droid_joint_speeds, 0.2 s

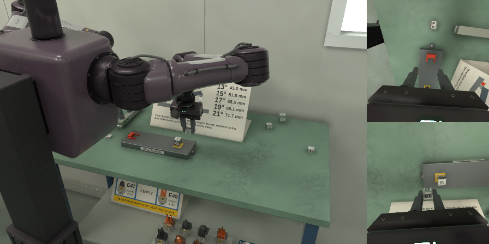R joints 91 46 -105 114 -70 -15 146, 458 -159 104, 21 3 -98, -17 98 0, 23. L joints 107 41 -116 121 -59 4 87, 401 94 141, 3 -21 -98, 99 15 0, 50. Torso joints 811. Camera -466 -665 744, 75 43 -50, 48 -88 -3

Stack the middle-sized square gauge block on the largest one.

[0.03, -0.35, 0.06, 0.05, -0.16, 0.01, 0.50, 1.00, 0.00, 0.00, 0.00, 0.00, 0.00, 0.00, 0.01, 0.54, -0.002]
